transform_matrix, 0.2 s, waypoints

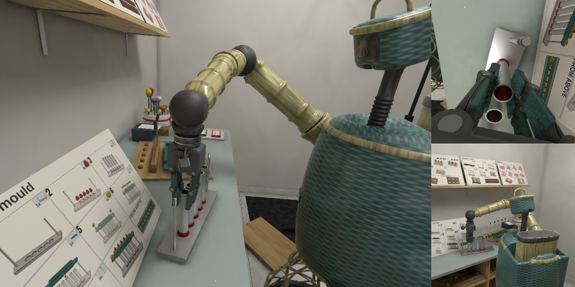R 498 279 131, 0 1 -100, 100 8 0, 22. Base. Camera 282 745 474, 28 -89 -35, -94 -33 8
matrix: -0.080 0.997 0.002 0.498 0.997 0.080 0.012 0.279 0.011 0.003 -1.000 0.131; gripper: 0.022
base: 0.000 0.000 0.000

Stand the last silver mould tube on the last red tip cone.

matrix: -0.080 0.997 0.004 0.498 0.997 0.080 0.012 0.280 0.012 0.005 -1.000 0.127; gripper: 0.013
